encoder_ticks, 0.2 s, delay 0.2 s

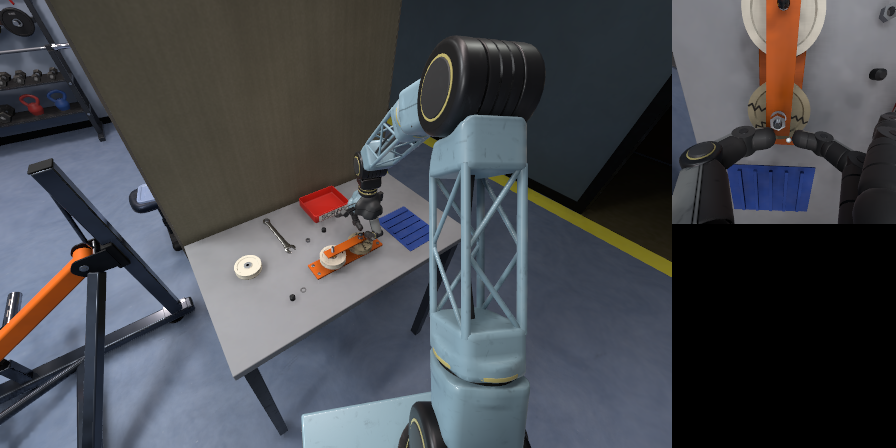R joints 9 35 10 104 -9 43 -20, 716 -15 68, -1 0 -100, 90 43 0, 19, tips 0 -22 158, 30 122 159, 0 20 160, -30 124 157. Torso joints 482. Camera 22 191 788, 72 -11 -69, -15 -99 0
2154,2445,2167,3228,1950,2532,1824,19,0,-22,158,30,122,159,0,20,160,-30,124,157,482

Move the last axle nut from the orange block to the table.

2143,2429,2168,3257,1951,2518,1839,20,0,-23,158,30,125,156,0,20,159,-30,124,157,482
